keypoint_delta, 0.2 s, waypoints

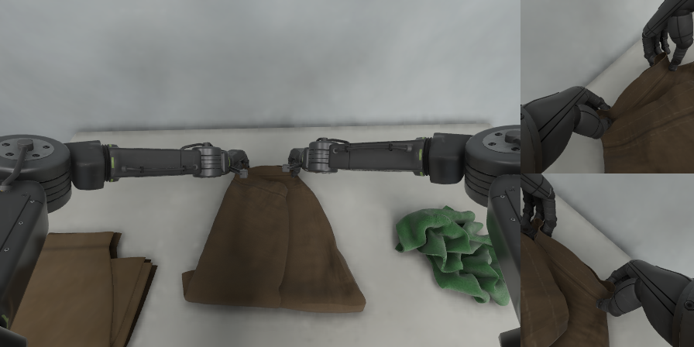R 100 546 485, -12 99 6, -11 -8 99, 11, tips 13 27 105, 18 51 105, 3 51 105, -10 50 102, -23 52 92. L -51 546 481, 20 97 9, -24 14 -96, 0, tips 10 -43 99, 19 -49 105, 2 -52 106, -10 -45 102, -24 -45 92. Base. Head 0 49. Camera 1368, 0 75 66, 100 0 0

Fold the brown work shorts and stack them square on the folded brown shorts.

R499501500502499495501499504t499498500i500501500m500500500r500502500l500502500 L500500500t508474481i497523489m502515493r500501500l500500500 B500500500
